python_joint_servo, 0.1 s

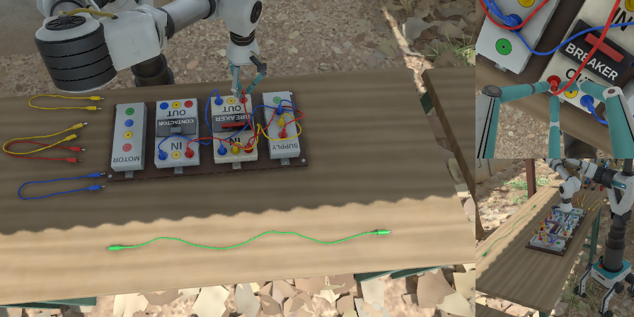R joints 126 40 -117 132 104 -71 -127, 463 -107 94, 1 -1 -100, -86 -52 0, 16, tips 0 -15 200, 12 7 200, -12 7 200. Torso joints 279. Base. Camera 724 -657 876, -20 39 -90, 90 43 -2
arm.servo_j([2.207, 0.695, -2.034, 2.301, 1.811, -1.247, -2.215])
arm.gripper.move(0.016)
arm.move_thumb(0.000, -0.015, 0.200)
arm.move_index(0.012, 0.007, 0.200)
arm.move_middle(-0.012, 0.007, 0.200)
torso.move(0.279)
base.move(0.000, 0.000, 0.000)

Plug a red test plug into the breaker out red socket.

arm.servo_j([2.204, 0.701, -2.031, 2.297, 1.818, -1.246, -2.221])
arm.gripper.move(0.004)
arm.move_thumb(0.000, -0.010, 0.199)
arm.move_index(0.007, 0.004, 0.198)
arm.move_middle(-0.007, 0.004, 0.198)
